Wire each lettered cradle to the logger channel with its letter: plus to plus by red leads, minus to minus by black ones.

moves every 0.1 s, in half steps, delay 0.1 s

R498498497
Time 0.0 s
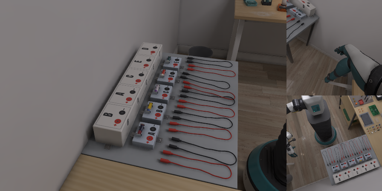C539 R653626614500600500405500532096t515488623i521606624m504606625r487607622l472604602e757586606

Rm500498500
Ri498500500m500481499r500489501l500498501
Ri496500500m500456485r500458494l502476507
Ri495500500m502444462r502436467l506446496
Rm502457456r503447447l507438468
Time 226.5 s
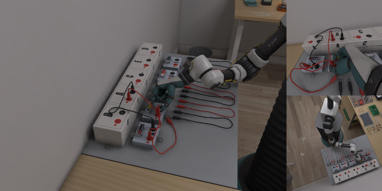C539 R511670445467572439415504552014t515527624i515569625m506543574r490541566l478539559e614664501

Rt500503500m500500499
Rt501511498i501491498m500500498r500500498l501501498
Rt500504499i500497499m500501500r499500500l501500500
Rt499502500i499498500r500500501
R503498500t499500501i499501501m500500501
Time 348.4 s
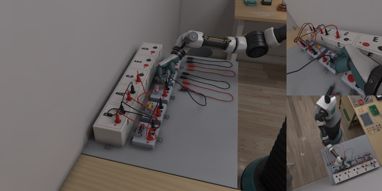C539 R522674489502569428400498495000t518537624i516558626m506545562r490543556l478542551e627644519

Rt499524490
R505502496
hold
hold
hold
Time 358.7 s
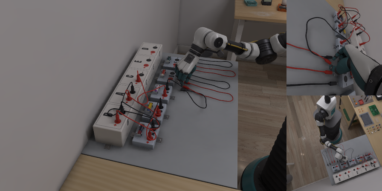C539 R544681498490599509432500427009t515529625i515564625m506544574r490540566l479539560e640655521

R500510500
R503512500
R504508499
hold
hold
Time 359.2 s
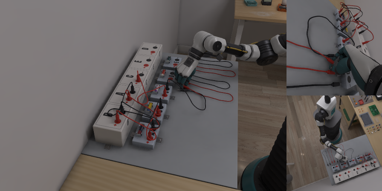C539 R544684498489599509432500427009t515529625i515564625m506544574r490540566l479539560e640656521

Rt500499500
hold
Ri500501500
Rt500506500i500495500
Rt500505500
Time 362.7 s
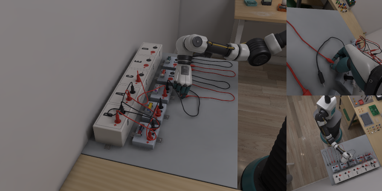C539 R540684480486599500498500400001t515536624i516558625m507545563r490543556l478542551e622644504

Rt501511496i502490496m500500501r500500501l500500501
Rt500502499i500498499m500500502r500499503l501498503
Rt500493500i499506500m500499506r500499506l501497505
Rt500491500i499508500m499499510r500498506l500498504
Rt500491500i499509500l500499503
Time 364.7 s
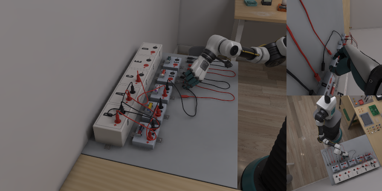C539 R545677491431571516478500402013t515527624i515567625m506544574r490540566l479539560e655662525

R503500500501502504500
R502498499
hold
hold
R502496499500510500500
R502496499502522499500
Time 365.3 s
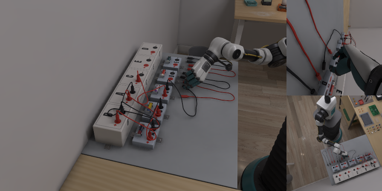C539 R545677491432571518475500403013t515527624i515567625m506544574r490540566l479539560e656663525

R502496499502536496500
R500496500504548495500
R501496502502556496500
R501496502502558499500
R502496503501560502500
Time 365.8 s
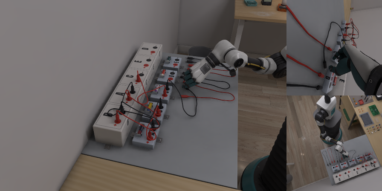C539 R545677493447573544438502421013t515527624i515567625m506544574r490540566l479539560e656669504

R502498503502558503500
R501498502502548506500
R501496502502536506500
R503496500501522504500
hold
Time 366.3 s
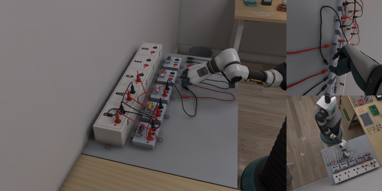C539 R546677494464571561414500449013t515527624i515567625m506544574r490540566l479539560e656669490

R502496499501502502500
hold
hold
R502508503500494500500
R502520506500488500500
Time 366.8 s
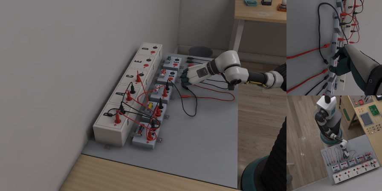C539 R546679495463571561414500448013t515527624i515567625m506544574r490540566l479539560e656669490

R503524508500490500500
R502524503500494500500
R503520500500496500500
R502516499
R502508499
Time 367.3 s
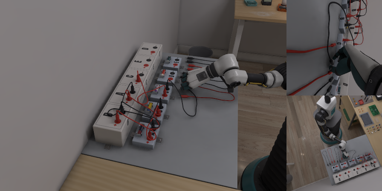C539 R546685495460570559417500444013t514527624i515566625m506544574r490540566l479539560e659670493

hold
Rt501506499i500495499m500500499r500500499l500501499
Rt502512497i502490497m500500497r500500497l501500497
Rt502514497i502487497
Rt502513496i502487496m500500497r500500497l501500497
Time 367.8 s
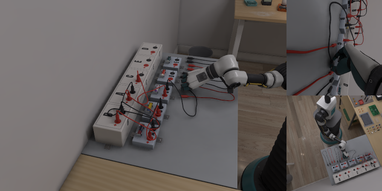C539 R546685495460570559417499444001t515535622i516560623m506544571r490540564l479539557e659670493

Rm500500497r500500497l501500497
R503504500t501509497i502489497m500500497
Rm500500497r500500497l500500498
Rm500500497r500500497l500500498
Rt502511497i502488496m500500497
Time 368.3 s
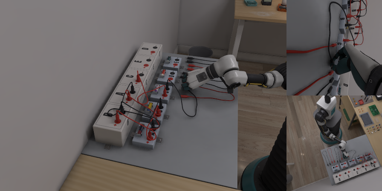C539 R546685495460570559417499444000t515536622i516559624m506544567r490540560l479539554e659670494

Rm500500497r500501498l500501498
hold
Rm500501498r499501498
hold
Ri502487496r499501499l500501499
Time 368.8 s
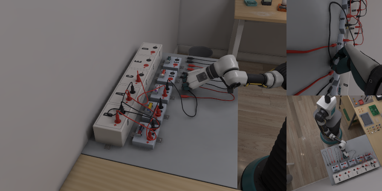C539 R546685495460570559417499444000t515537623i516559624m506545563r490541557l478541551e659670494

hold
hold
Rt501512496r500502499l500501500
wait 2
R503496500
R503484500
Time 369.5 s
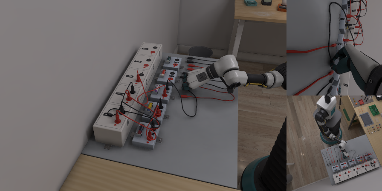C539 R546684495460571559417500444000t514537623i516559624m506545563r490543556l478542551e659670494

R498460501496500498500t502512496i502486495
R491438501488500501500t502507498i502491497m500501499
R481418504474500501500t502503500i501495499
R472406505463502500500t501503500
R463398510453504499500t500505499m500500501
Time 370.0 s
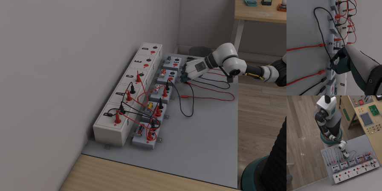C539 R542670496461579547417491445002t515535624i516559625m506546562r490543556l478542551e650666500

R458400510444506501500
R454418511441508500500
R452436512440510502500t501507498i501494498
R451456511438514500500t501505498i500495498
R452472512440518499500t501506498i501494498
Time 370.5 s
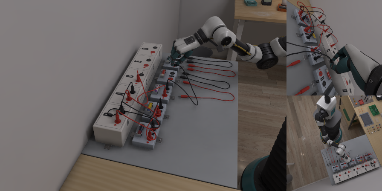C539 R528651498463593500412465468001t515536623i516559625m507545563r490543556l478542551e636654517

R451484511442520498500t501508497i501492497
R451492511442524495500t501506498i501494498
R453496509444526494500t501508498i501492497
R454500511445528493500t501506498i501494498m500500499
R451502511447530489500t501505499i501495499
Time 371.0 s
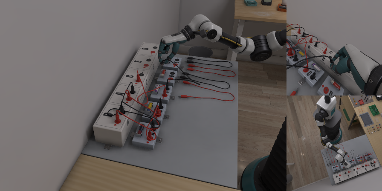C539 R515650500464585462407464508001t515535623i516558624m507545563r490543556l478542551e631648520

R453504509448532486500i501496499m500499500
R453506507449532485500i501495498m500500501
R453510507453534482500t501507498i501493498
R452512502456534480500t501506498i500495498
R453514497463530480500t501508498i500493498
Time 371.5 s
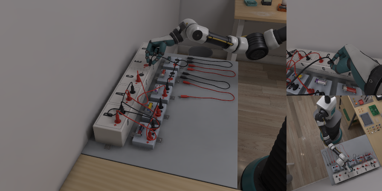C539 R501653500462569439411491545001t515536624i516559625m507545563r490543556l478542551e622642512

R462512485475520486500t501509497i501491497m500500499
R474506477488512494500t502511496i502490496
R485502479t501508497i501491497
R493500483t501504499i501496499
hold
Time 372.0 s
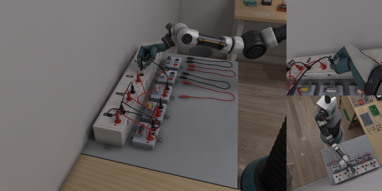C539 R495655496460565436415499552001t515535623i516559625m507545562r490543556l478542551e616635505

Rm500500501
Rt501506499i501494499r500500501
hold
hold
Rt501507498i501493498
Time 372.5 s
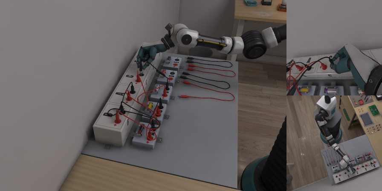C539 R495655496460566436415499552001t515536624i517559625m507545563r490543557l478542551e616635504

hold
hold
R501502502498500494500
R504510505497498490500
R502508503499498491500
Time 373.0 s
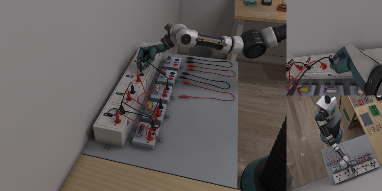C539 R495657497463566435414502552001t515536624i517558625m507545563r490543557l478542551e615634504

R504506502
R504502499
R504502499
hold
hold
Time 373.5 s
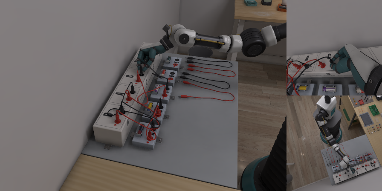C539 R495659497464567435414504551001t515536624i517558625m507545563r490543557l478542551e614633504

hold
hold
R505500496501516502500t501509498i500491497
R508502494504532502500t501510497i501490496r500500499
R511502492502538503500t501511497i501488496
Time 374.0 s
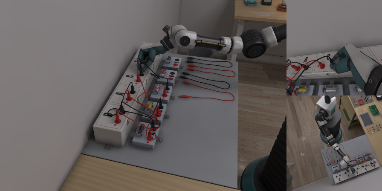C539 R495659497457567440420503560000t516536624i516558625m507545563r490543557l478542551e616637502

R510500493501540502500t501514495i502486495
R507502493501540502500t502516494i503484494m500500499
R507502493500534500500t501519493i503482493
R503502498500508500500t502520492i504480491
R500502503500480500500t502522491i504478490
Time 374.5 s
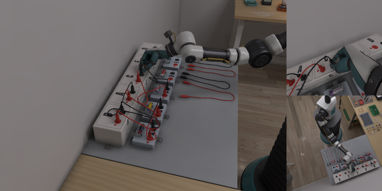C539 R496660496443567452437502577000t516537624i519557625m507545562r490543556l478542551e619641495

R499502506500464500500
R497498507500462500500
R495498504502462499500
R497498502502462499500
R499496496500476500500t503514495i502488495
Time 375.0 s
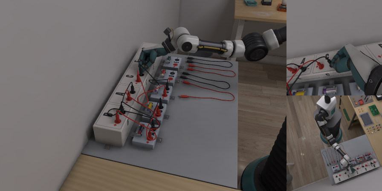C539 R495660498462568437415502553000t514542622i518551623m507545562r490543556l478542551e615635503

Rt503515494i502487494
R504496492500498500500t503510496i501492496m500500501
Rt501497501i497505501m500498512r500497510l501497508
Rt502501500i498500500m500498510r500497509l501497507
R503496493m500499507r500499506
